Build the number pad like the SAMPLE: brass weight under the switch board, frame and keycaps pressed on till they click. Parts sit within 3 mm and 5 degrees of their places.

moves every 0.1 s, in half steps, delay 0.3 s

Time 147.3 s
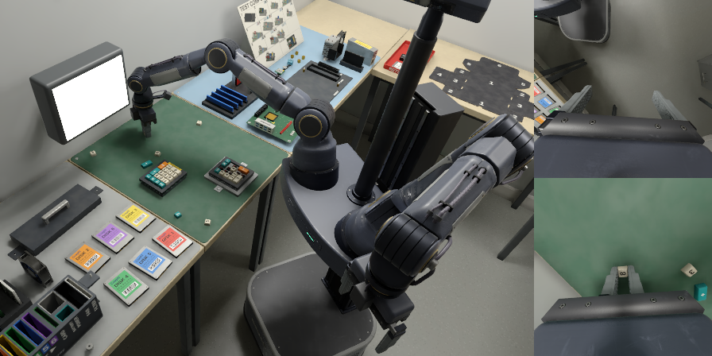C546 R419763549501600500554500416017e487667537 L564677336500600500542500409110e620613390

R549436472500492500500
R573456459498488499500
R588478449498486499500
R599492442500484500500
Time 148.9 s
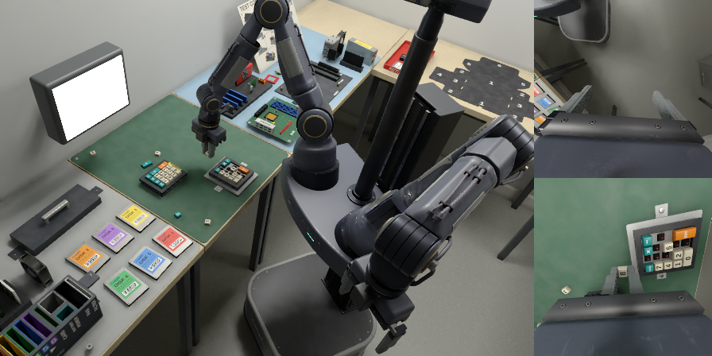C546 R481748511500600500580500440017e519623529 L564677335500600500542500409110e620613390

R518508491
R507508498
R502506501
hold
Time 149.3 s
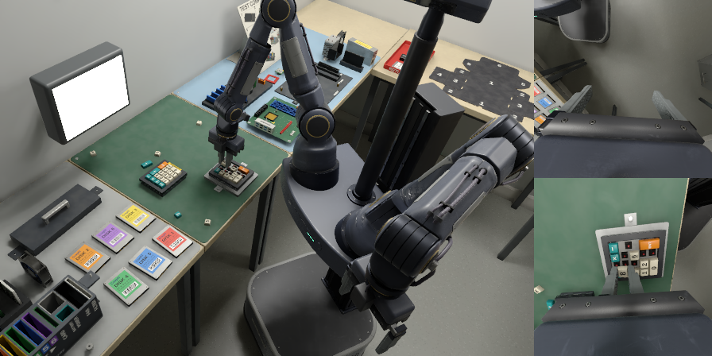C546 R494749503500600500584501446017e522621526 L564677335500600500542500409110e620613390

hold
hold
hold
hold
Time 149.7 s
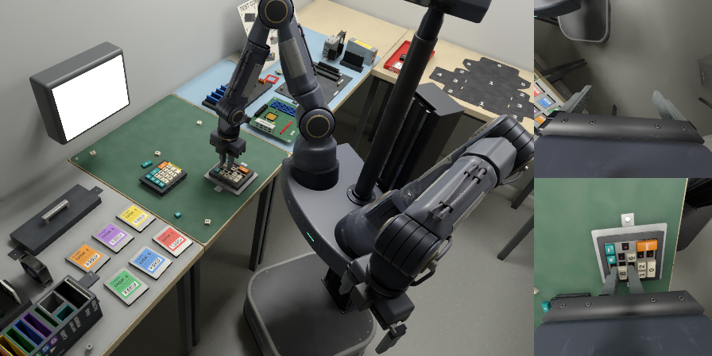C546 R495751503500600500584500446017e520622525 L564677335500600500542500409110e620613390

R499500502
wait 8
R502504501501498498500
R502510501
R502512501
R500510500
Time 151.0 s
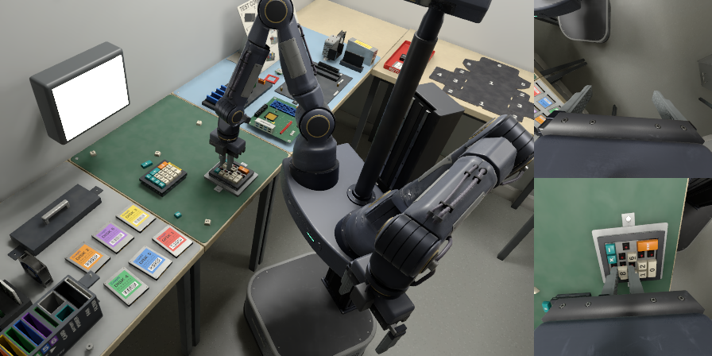C546 R494751503500600500584500446017e520622525 L564677335500600500542500409110e620613390

R501506503
R501502503499500502510
R502500501
R502498501498498499507
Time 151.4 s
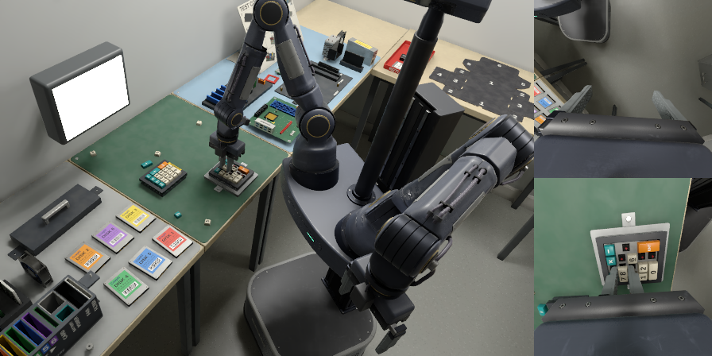C546 R494753503501600501585500447017e517623525 L564677335500600500542500409110e620613390

R502494501
R500492500500500500500
R502492501
hold
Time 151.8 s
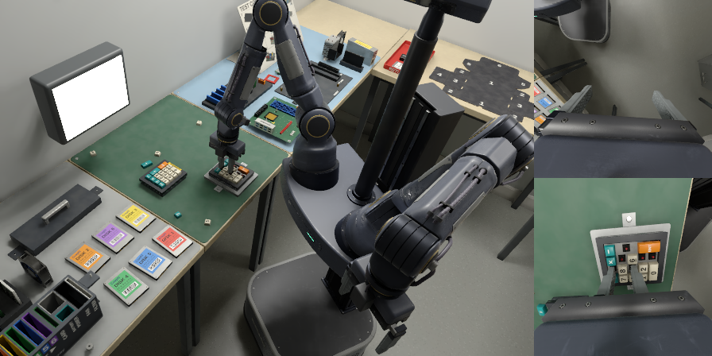C546 R494753503501600500585499447027e517623525 L564677335500600500542500409110e620613390

hold
R501498503
hold
hold
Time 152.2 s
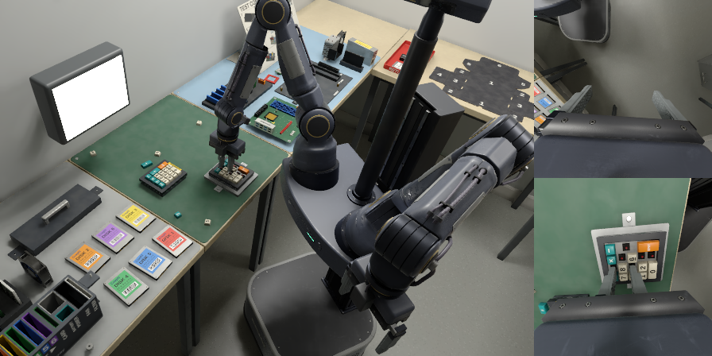C546 R494752503501600500585500447024e519623525 L564677335500600500542500409110e620613390

R502500501500500500483
hold
R501506498
R501510498499500502500
R500514500
R502514501
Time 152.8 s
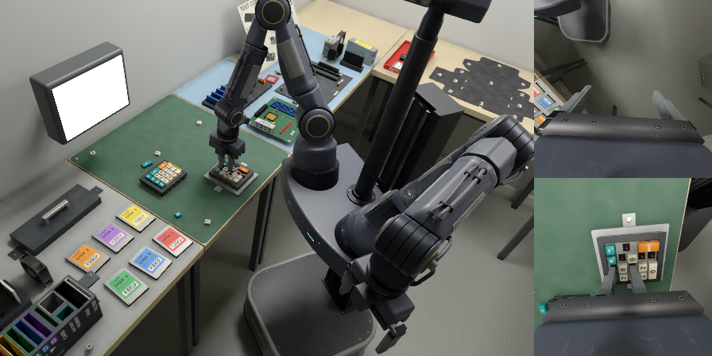C546 R494752503501600500585499447024e519623525 L564677335500600500542500409110e620613390

hold
R502512501
hold
hold
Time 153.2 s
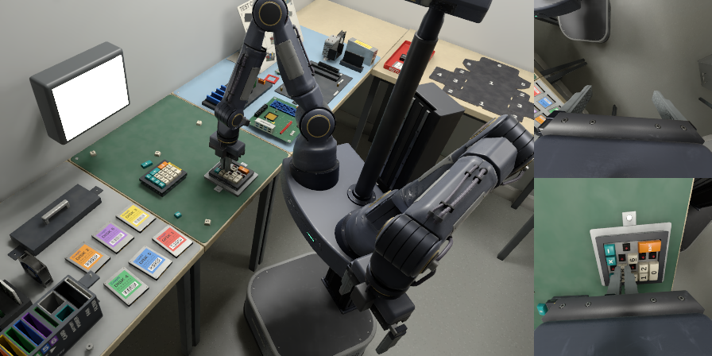C546 R494754503500600500585500447005e517623524 L564677335500600500542500409110e620613390

R502496501
R500482500501502498540
R489474503500510500540
R472474503500522500540
R443480507500544500540
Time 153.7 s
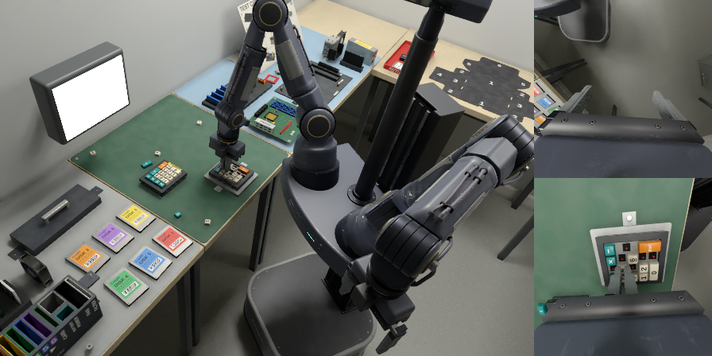C546 R494754503500600500585500447005e517623524 L564677335500600500542500409110e620613390

R416486506500564500536
R392492509499584502500
R381498509499592502500
R374500511500596500500
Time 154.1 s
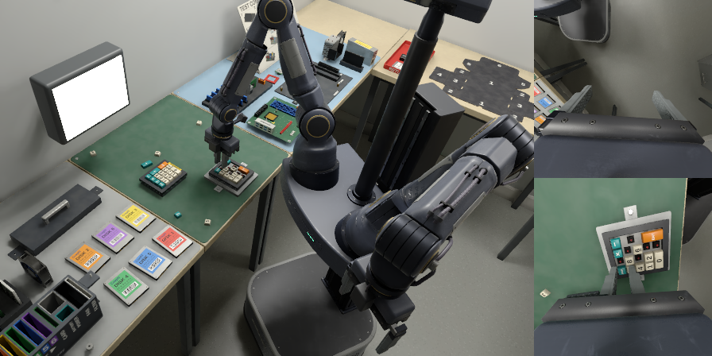C546 R488749503500600501575500434027e519622525 L564677335500600500542500409110e620613390

R374498513500598500500e439542480
R370498512499600502500
R376498512499596502500
R383504510501590503500
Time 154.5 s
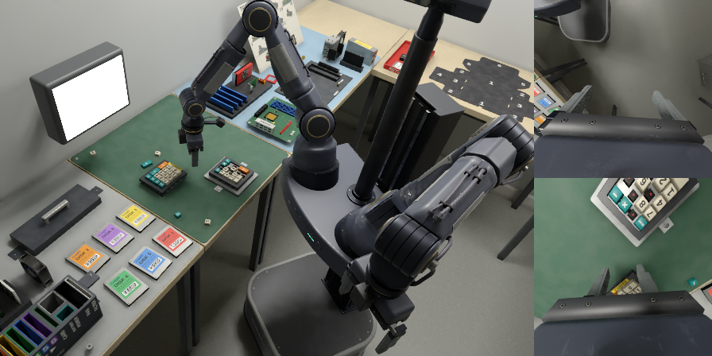C546 R464748505501600500520500402049e509628522 L564677335500600500542500409110e620613390

R403512508501574503500
R430528507501554503500
R456538505499536502500
R482532503499516502500
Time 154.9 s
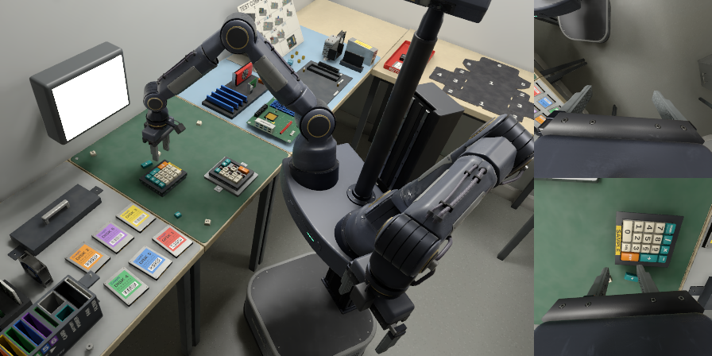C546 R437749508501600500451500413049e496639516 L564677335500600500542500409110e620613390

R495516503
hold
R502500501
hold
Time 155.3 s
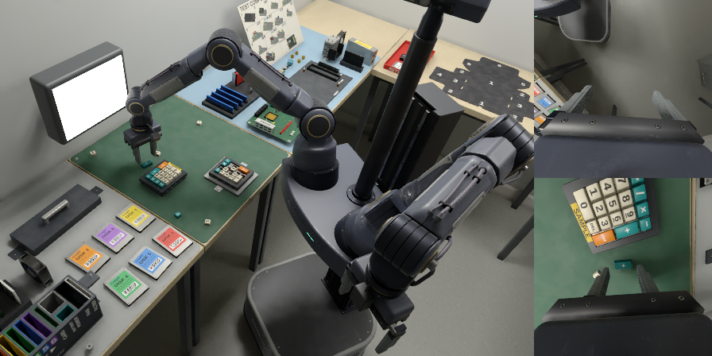C546 R427755509501600500428500430049e488648513 L564677335500600500542500409110e620613390

hold
R502512501
R503526499500498500500
R503530499
R502524501
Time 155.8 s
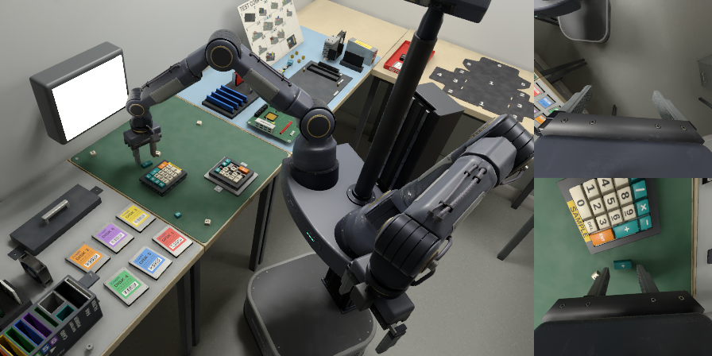C546 R426756509500600500428500430049e488649513 L564677335500600500542500409110e620613390

R504518501
R502510501500500500483
hold
hold
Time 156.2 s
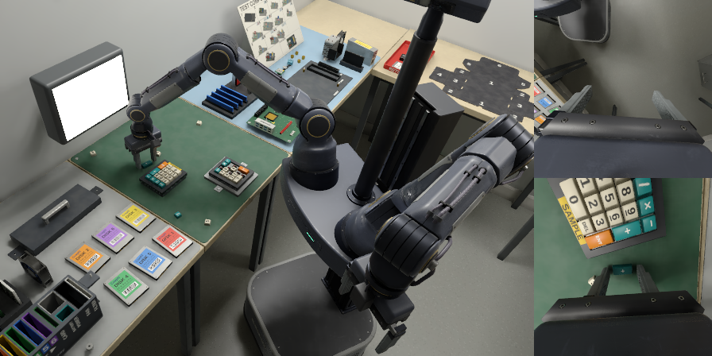C546 R426761509500600500429500429049e486652512 L564677335500600500542500409110e620613390

hold
hold
hold
R502498501500500500495
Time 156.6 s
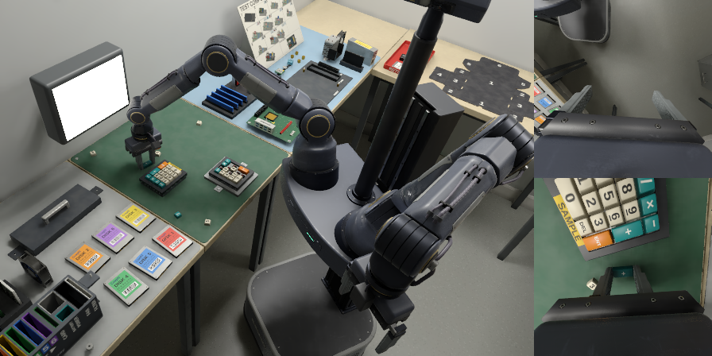C546 R427763509500600500429500429036e486653512 L564677335500600500542500409110e620613390

R502486501
R504470501
R515448501500506500500
R529434501500514500500
R554438501500528500500
R580458501500540500500
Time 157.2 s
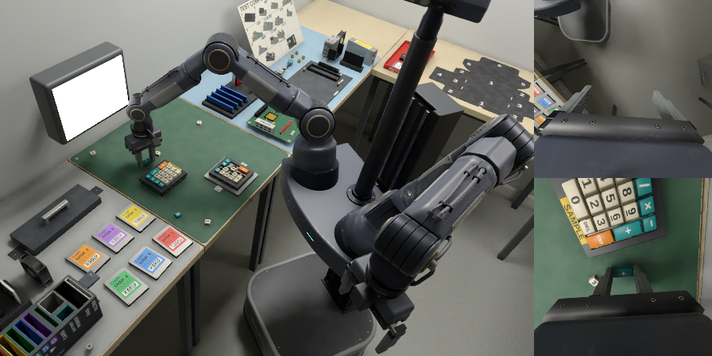C546 R427759509500600500429500430036e487651512 L564677335500600500542500409110e620613390

R602478502500550500500
R614492504500558500500
R619500503501562498500
R621500504501562498500
